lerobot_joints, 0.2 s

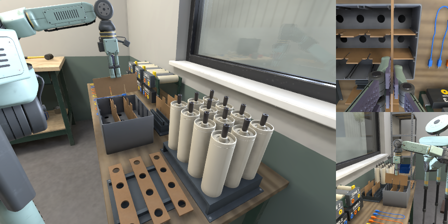R joints -60 114 68 107 60 98 -4, 651 -17 229, 5 -6 -100, 77 63 0, 2. Torso joints 606. Base. Camera -2 -407 403, 88 18 -44, 22 -97 5
{"j1.pos": -60.4, "j2.pos": 113.9, "j3.pos": 67.8, "j4.pos": 107.5, "j5.pos": 60.3, "j6.pos": 97.7, "j7.pos": -4.4, "grip.pos": 2, "t1.pos": 605.6, "forward.pos": 0.0, "left.pos": 0.0, "turn_left.pos": 0.0}

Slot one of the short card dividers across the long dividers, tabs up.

{"j1.pos": -60.3, "j2.pos": 113.8, "j3.pos": 68.0, "j4.pos": 107.8, "j5.pos": 60.5, "j6.pos": 97.4, "j7.pos": -4.5, "grip.pos": 0, "t1.pos": 605.6, "forward.pos": 0.0, "left.pos": 0.2, "turn_left.pos": 0.0}
